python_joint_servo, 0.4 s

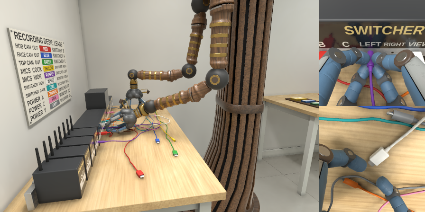R joints -28 5 31 89 -3 -93 -66, 575 -245 32, 0 0 -100, 45 89 0, 30, tips 0 -25 163, 146 0 157, 0 25 163, -146 0 157. L joints -25 -7 1 78 -76 -34 -135, 669 141 41, 90 18 -40, 42 -64 65, 6, tips 0 13 178, 17 -2 176, 0 -12 179, -10 0 177. Torso joints 600. Base. Camera 302 1178 436, 6 -97 -25, -100 -5 -3
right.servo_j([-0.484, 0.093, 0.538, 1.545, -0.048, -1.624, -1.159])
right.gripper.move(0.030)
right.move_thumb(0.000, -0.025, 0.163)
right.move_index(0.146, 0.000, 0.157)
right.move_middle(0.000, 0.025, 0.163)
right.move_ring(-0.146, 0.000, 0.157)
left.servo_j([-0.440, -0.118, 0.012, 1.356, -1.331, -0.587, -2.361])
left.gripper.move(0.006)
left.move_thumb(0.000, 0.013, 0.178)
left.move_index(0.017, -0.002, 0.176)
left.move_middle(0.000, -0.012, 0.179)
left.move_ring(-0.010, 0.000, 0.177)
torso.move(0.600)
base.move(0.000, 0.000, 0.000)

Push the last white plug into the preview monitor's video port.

right.servo_j([-0.485, 0.082, 0.530, 1.482, -0.041, -1.553, -1.139])
right.gripper.move(0.031)
right.move_index(0.145, -0.001, 0.158)
right.move_ring(-0.146, 0.000, 0.158)
left.servo_j([-0.440, -0.117, 0.012, 1.357, -1.324, -0.589, -2.367])
left.gripper.move(0.008)
left.move_thumb(0.000, 0.015, 0.178)
left.move_index(0.018, -0.002, 0.176)
left.move_middle(0.000, -0.013, 0.179)
left.move_ring(-0.011, 0.000, 0.177)
